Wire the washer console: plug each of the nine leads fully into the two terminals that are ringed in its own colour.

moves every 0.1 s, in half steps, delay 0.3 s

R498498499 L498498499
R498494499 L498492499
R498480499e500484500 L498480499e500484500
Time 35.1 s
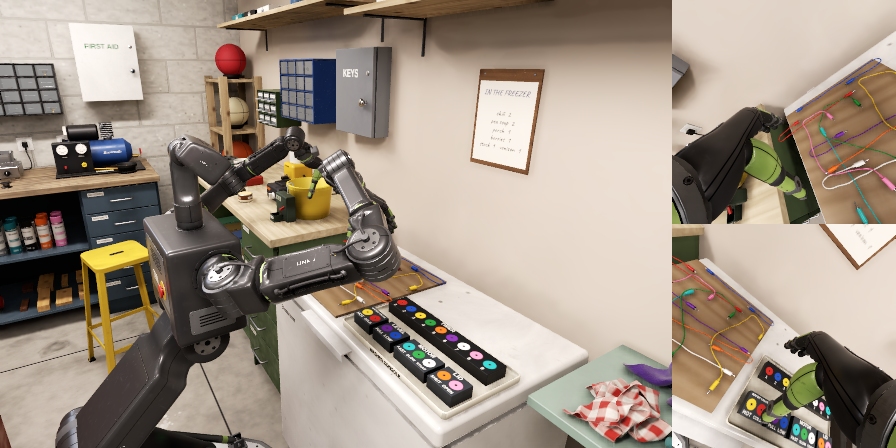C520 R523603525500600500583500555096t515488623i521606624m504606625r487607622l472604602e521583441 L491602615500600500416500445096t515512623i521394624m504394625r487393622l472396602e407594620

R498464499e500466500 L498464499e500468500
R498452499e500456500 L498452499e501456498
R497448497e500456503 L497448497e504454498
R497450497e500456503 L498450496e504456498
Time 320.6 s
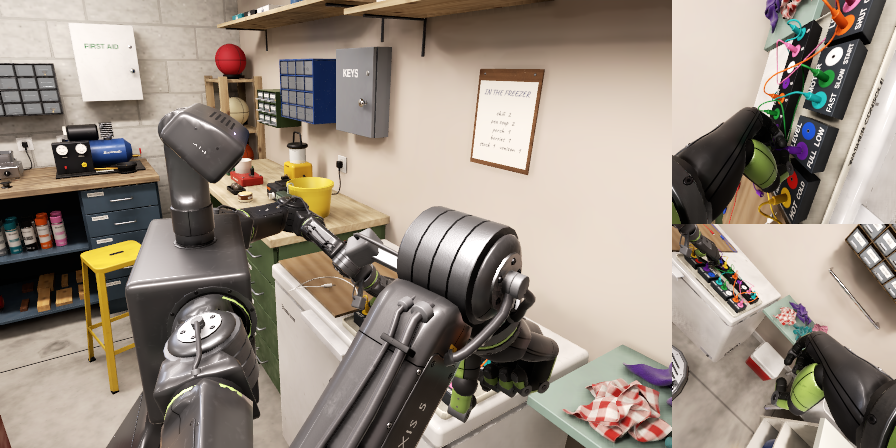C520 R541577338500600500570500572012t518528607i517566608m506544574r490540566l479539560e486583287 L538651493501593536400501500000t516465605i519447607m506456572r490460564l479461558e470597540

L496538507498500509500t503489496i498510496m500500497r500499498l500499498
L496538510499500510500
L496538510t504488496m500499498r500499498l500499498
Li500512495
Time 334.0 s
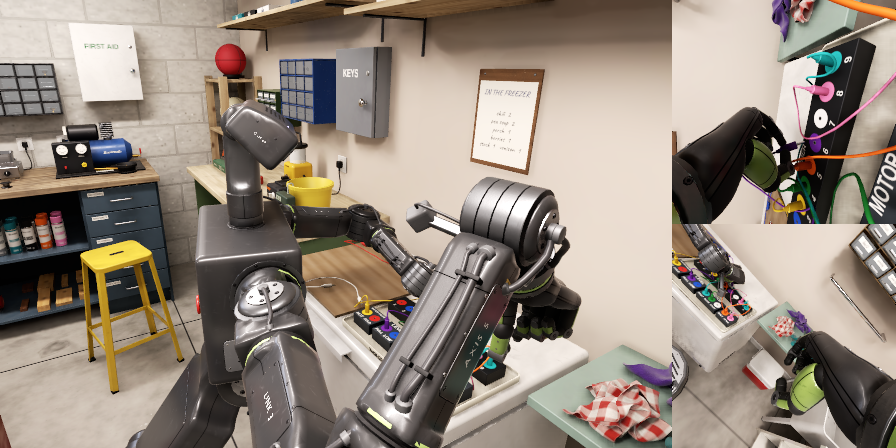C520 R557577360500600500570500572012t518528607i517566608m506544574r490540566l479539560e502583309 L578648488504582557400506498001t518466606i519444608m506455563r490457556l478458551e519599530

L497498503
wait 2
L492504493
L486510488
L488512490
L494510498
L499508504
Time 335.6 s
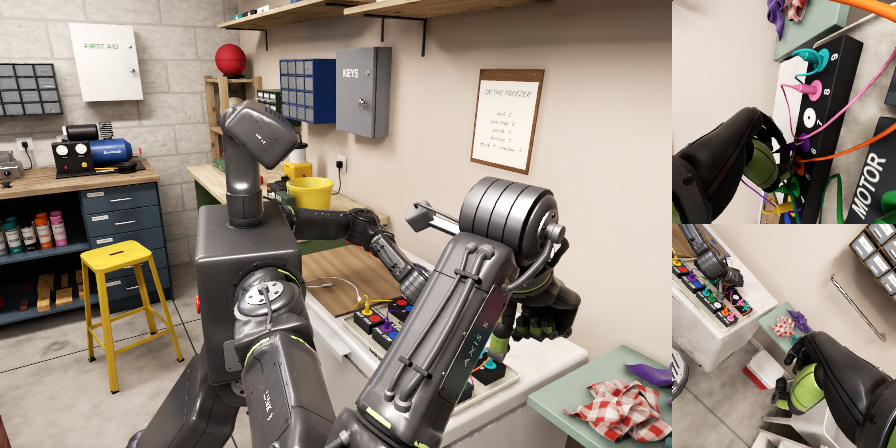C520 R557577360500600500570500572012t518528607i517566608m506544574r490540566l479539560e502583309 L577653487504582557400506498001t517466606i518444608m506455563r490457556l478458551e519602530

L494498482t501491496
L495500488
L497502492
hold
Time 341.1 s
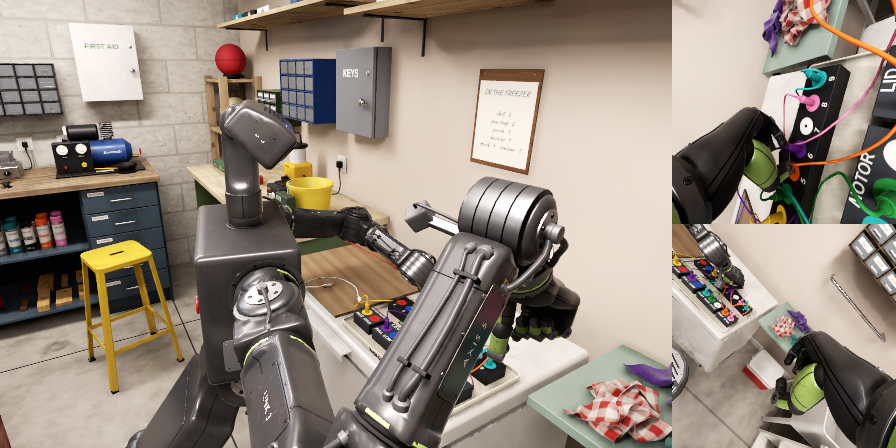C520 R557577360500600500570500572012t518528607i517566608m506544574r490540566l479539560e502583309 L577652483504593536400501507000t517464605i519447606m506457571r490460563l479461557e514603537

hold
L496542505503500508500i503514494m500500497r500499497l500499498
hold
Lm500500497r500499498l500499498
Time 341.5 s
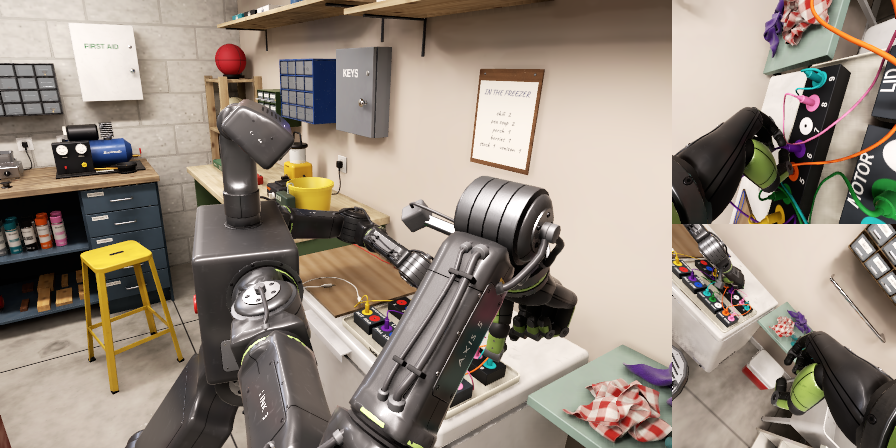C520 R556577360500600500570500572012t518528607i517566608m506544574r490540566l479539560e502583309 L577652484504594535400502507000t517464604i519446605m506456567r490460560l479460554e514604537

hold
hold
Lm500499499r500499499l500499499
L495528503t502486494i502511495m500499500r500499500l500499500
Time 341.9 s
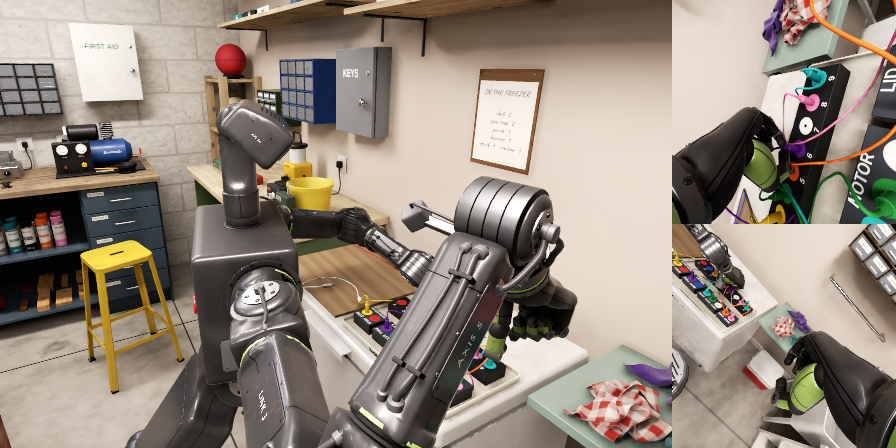C520 R556577360500600500570499572012t518528607i517566608m506544574r490540566l479539560e502583309 L577652484503593536400501506000t517464604i519446605m506456564r490459557l478459552e514604536

L495506503t502494498i501502499m500500502r500500503l500500502
L495490503t501504502i499492502m500501506r500502508l501502506
L495478503t501508502i498488502m500502509
L496474502t500510502i497488502m500501508r500500504l500501503
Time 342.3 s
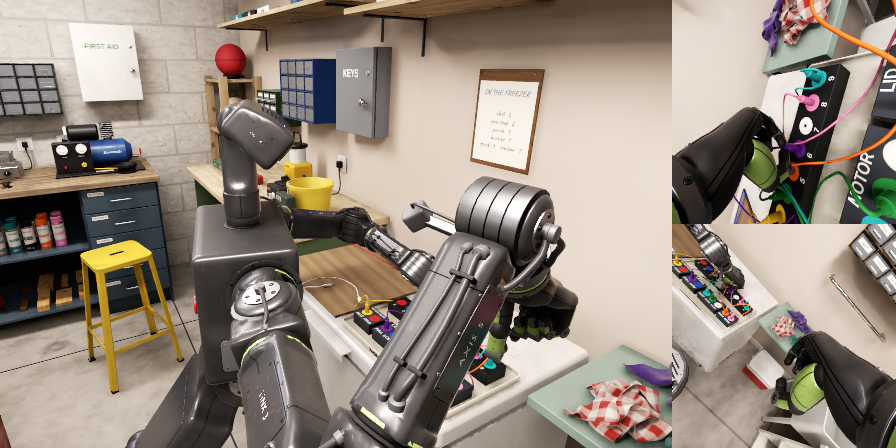C520 R557577360500600500570500572012t518528607i517566608m506544574r490540566l479539560e502583309 L577652484502593536400500507000t517464605i519446606m506456563r490458557l478458551e514604536

L496484502t500505501i499494501m500499505r500500502l500500502
Lt500501500i500499500m500499502r500500502
L499496502m500499501l500500502
hold
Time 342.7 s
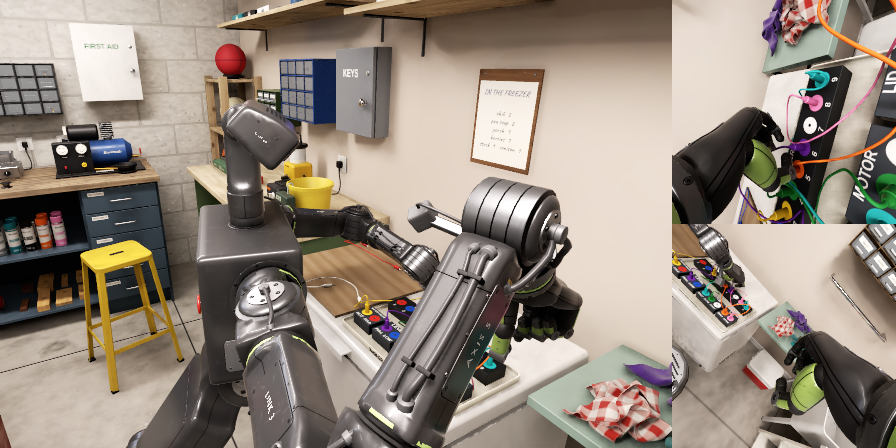C520 R557577360500600500570500572012t518528607i517566608m506544574r490540566l479539560e502583309 L577649484501593536400498507011t517472607i517434608m506457573r490459564l478460557e515602536

hold
Ll501501501
hold
hold
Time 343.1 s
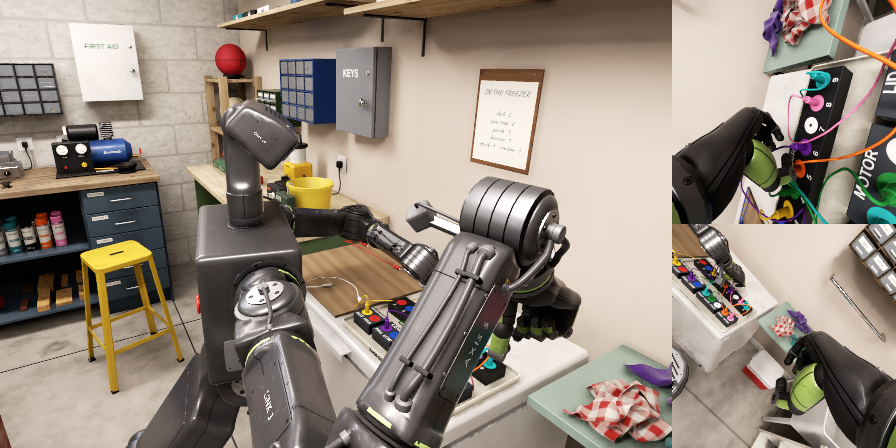C520 R557577360500600500570500572012t518528607i517566608m506544574r490540566l479539560e502583309 L577649484501593537400498507011t518472607i518434608m506456574r490460566l478460559e515602536

L499492502
L499482502
L497470492
L495462475
L489448470496500499500e516474485
L479428479487498500500e503468505
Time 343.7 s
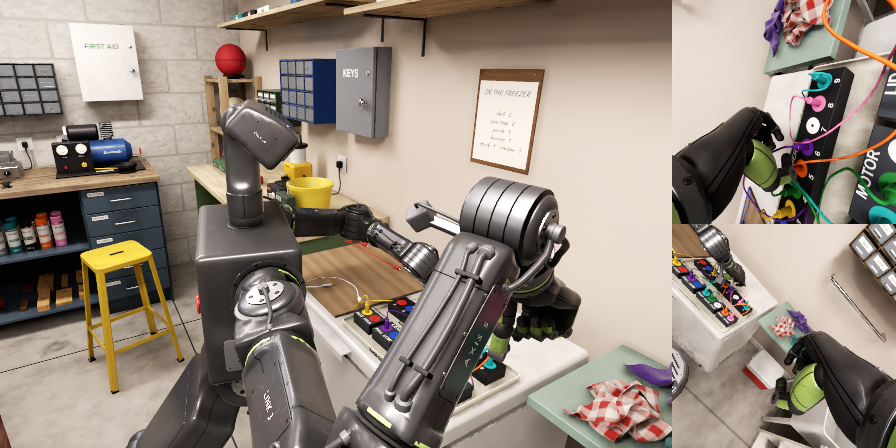C520 R557577360500600500570500572012t518528607i517566608m506544574r490540566l479539560e502583309 L577647484501593537400498507011t518471607i518434608m506456574r490460566l479461560e515601536

L460434513479494500500
L443462557475492502500
L434488586475494502500
L433498593476494500500
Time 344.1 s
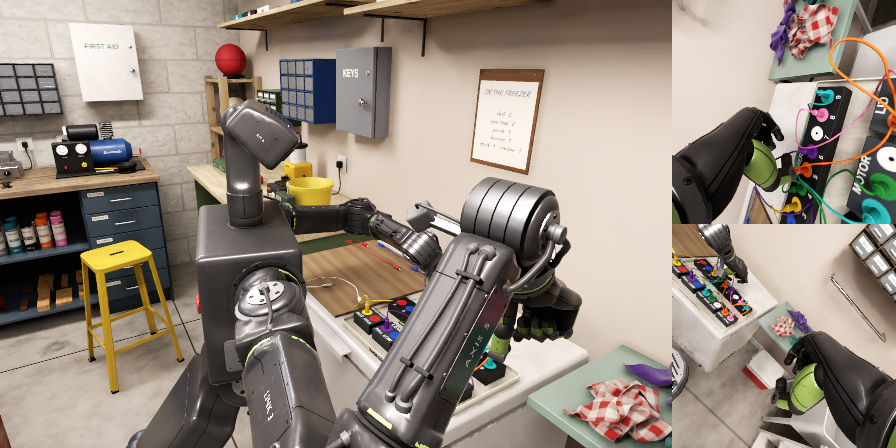C520 R557578360500600500570500572012t518528607i517566608m506544574r490540566l479539560e502583309 L575636478501595533400499506011t518471607i518434608m506456574r490460566l479461560e517596535

L433498590476494500500e386506584
L434498586476494500500e374498576
L434498586476494500500e364490565
L434500588476494500500e354484553
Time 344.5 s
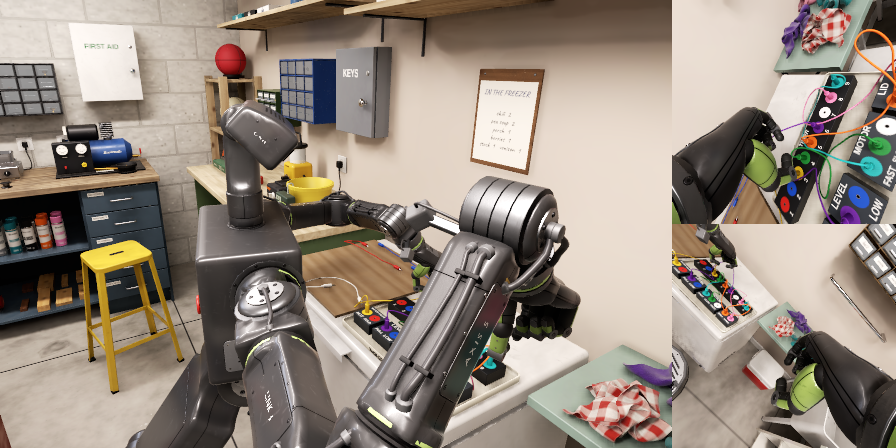C520 R557577361500600500570500572012t518528607i517566608m506544574r490540566l479539560e502583309 L562631493500599515400500501011t518471607i518434608m506456574r490460566l479461560e500597553

L433500590477494499500
L434498591477494499500
L434506588474494499500
L435516587474494499500
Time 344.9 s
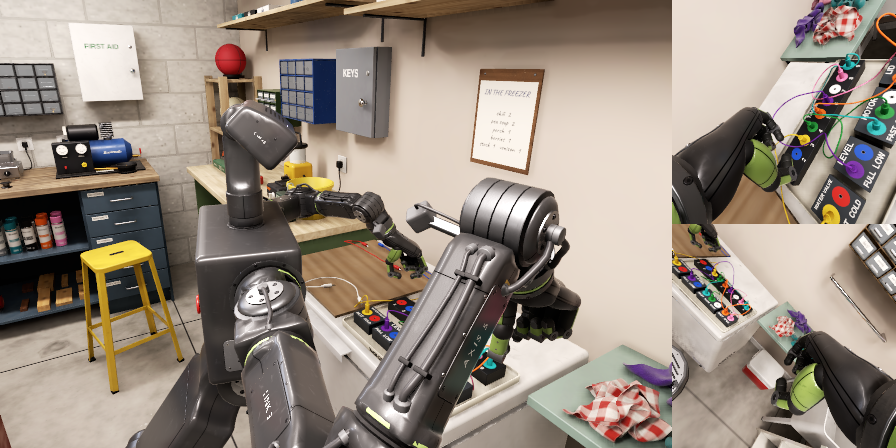C520 R557578360500600500570500572012t518528607i517566608m506544574r490540566l479539560e502583309 L548631511500600496400500497011t518471607i518434608m506456574r490460566l479461560e470596568

L442536579474494499500
L454562566473494498500
L461582554476494498500
L468590546481494497500
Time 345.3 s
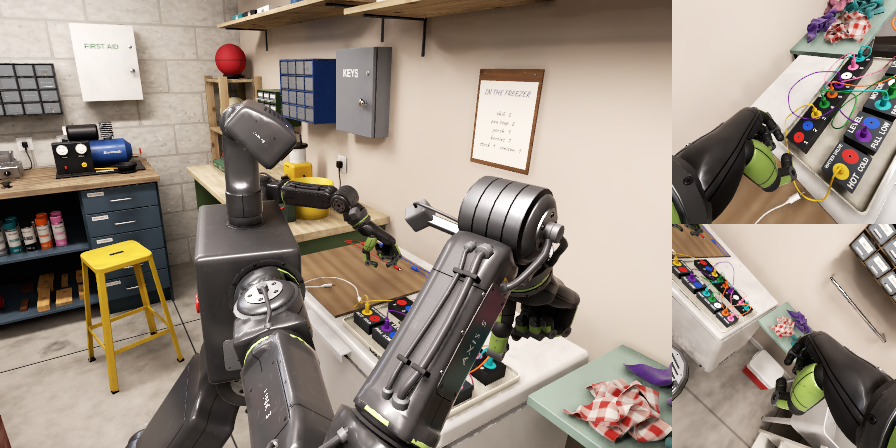C520 R557577360500600500570500572012t518528607i517566608m506544574r490540566l479539560e502583309 L534633530501598478400500493011t518471607i518434608m506456574r490460566l479461560e438587569

L473584540487496497500
L478570531493498499500
L485550521497500500500
L490532512
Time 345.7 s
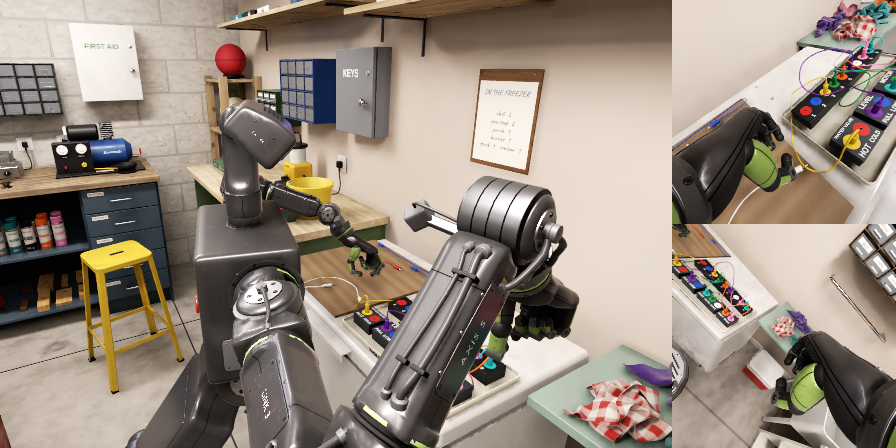C520 R557577360500600500570500572012t518528607i517566608m506544574r490540566l479539560e502583309 L525649542504592461401500489011t518471607i518434608m506456574r490460566l479461560e427581567

L493516508
hold
hold
hold
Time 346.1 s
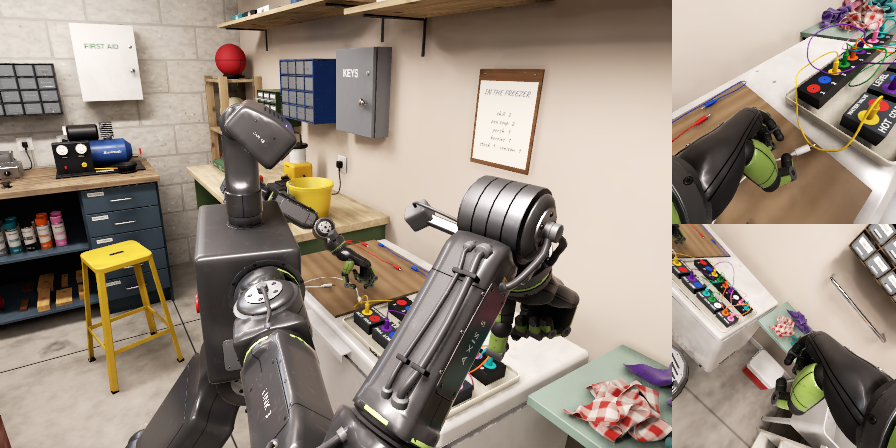C520 R557577360500600500570500572012t518528607i517566608m506544574r490540566l479539560e502583309 L521661547505591458401500488011t518471607i518434608m506456574r490460566l479461560e428583567

hold
hold
L503498497
hold
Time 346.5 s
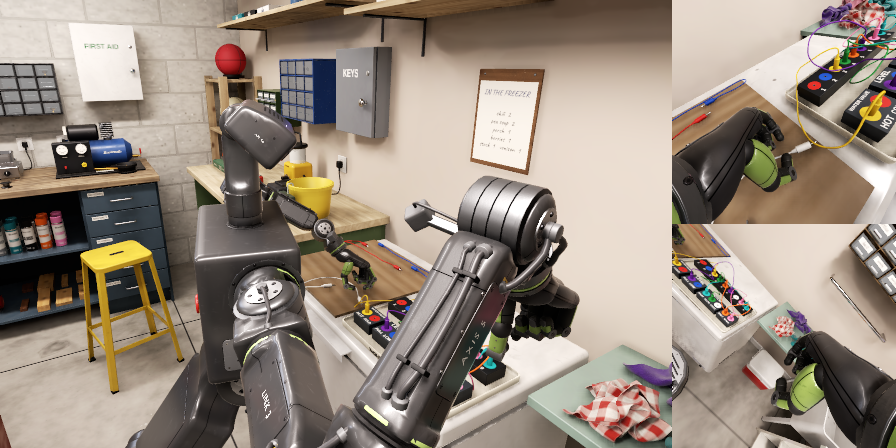C520 R557577360500600500570500572012t518528607i517566608m506544574r490540566l479539560e502583309 L521662547505591458401500488011t518471607i518434608m506456574r490460566l479461560e428583567

hold
hold
L501502493
L502506486498498499500
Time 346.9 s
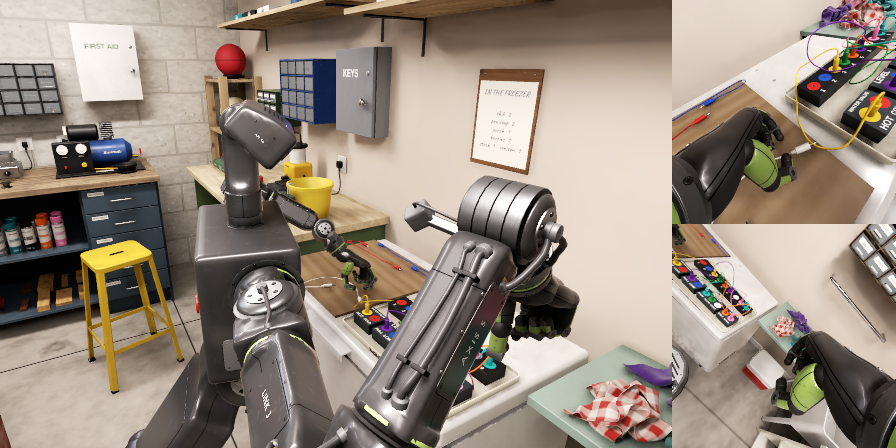C520 R557577360500600500570500572012t518528607i517566608m506544574r490540566l479539560e502583309 L521662547505591458401500488011t518471607i518434608m506456574r490460566l479461560e428583567

L503510481
L503512481500498500500
L504512483502498501500
L505514485500498500500
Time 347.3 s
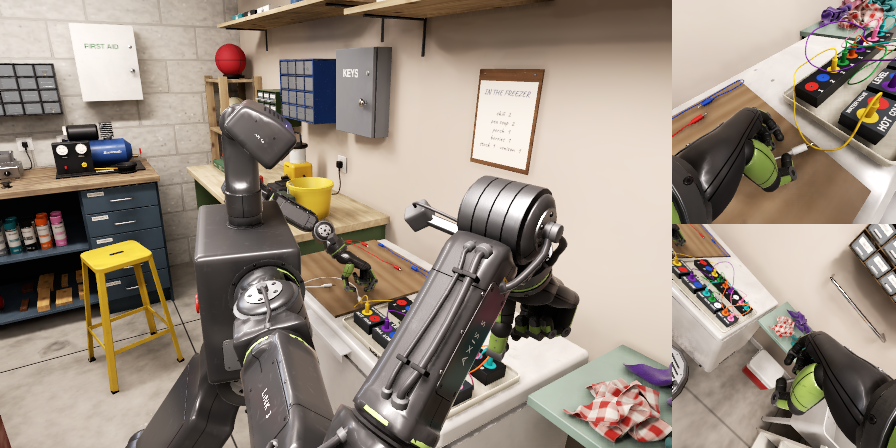C520 R557577360500600500570500572012t518528607i517566608m506544574r490540566l479539560e502583309 L521663545506590458401500487011t518471607i518434608m506456574r490460566l479461560e429583567

L501516490500498500500
L500516494
L500510497
L500508500
